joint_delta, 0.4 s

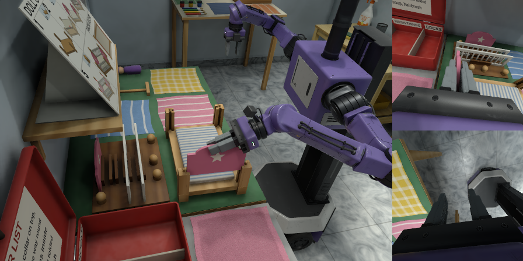R joints 117 92 88 127 -18 -143 -1, 350 -370 142, 0 0 -100, -100 -9 0, 43. L joints 150 91 45 119 39 59 30, 583 416 217, 91 8 -41, 8 -100 0, 11. Torso joints 563. Base. Camera 734 1033 793, -12 -76 -63, -99 12 5

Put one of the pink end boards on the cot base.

L491507491506484488515489 B500500500
